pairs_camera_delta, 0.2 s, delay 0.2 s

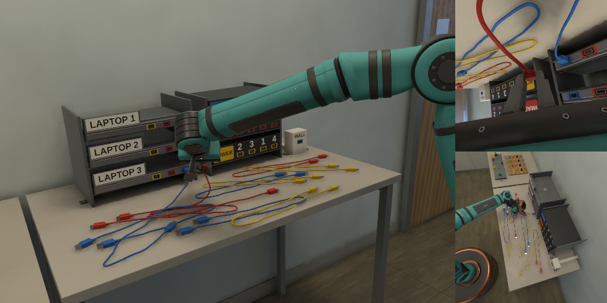R -69 37 1149, 8 38 92, -100 4 7, 16. Camera 471, -5 -95 -30

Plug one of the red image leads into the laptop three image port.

position x=-74 y=+17 z=+26 rotation rx=-1.7 ry=-30.7 rz=-8.7 grip=-15
